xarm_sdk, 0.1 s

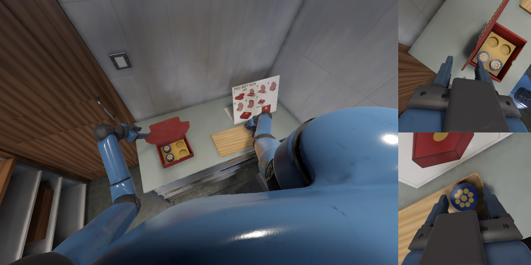R 528 -628 38, 36 -11 -93, -29 -96 0, 75. L 602 137 246, 37 -47 -80, -88 -46 -13, 50. Base. Camera 96 -25 897, 50 -19 -84, -35 -94 0
right.set_servo_cartesian([527.6, -628.4, 38.0, -179.9, -22.1, -16.9])
right.set_gripper_position(679)
left.set_servo_cartesian([602.1, 136.7, 246.5, -170.7, -35.7, -67.7])
left.set_gripper_position(450)
base.move(0.0, 0.0, 0.0)

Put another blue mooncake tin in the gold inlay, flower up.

right.set_servo_cartesian([527.1, -627.9, 38.2, -180.0, -22.2, -16.8])
right.set_gripper_position(468)
left.set_servo_cartesian([601.8, 137.0, 246.6, -170.7, -35.7, -67.7])
base.move(0.0, 0.1, 0.0)
